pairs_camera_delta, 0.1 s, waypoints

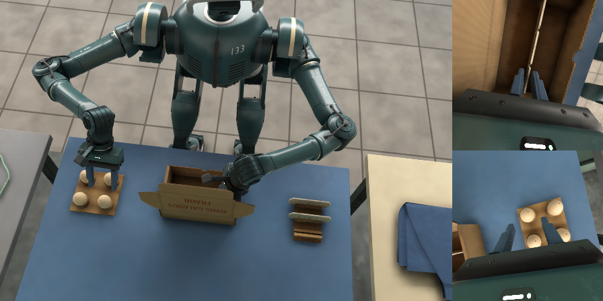R -346 95 1181, -11 83 54, -99 -15 4, 55. L -20 132 1226, -37 40 84, 11 -88 46, 16. Base. Camera 1189, 4 -47 -88

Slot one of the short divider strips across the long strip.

R: position x=+1 y=+0 z=+0 rotation rx=+0.1 ry=+0.2 rz=-0.1 | base forward=+0 left=+0 turn_left=+0.0
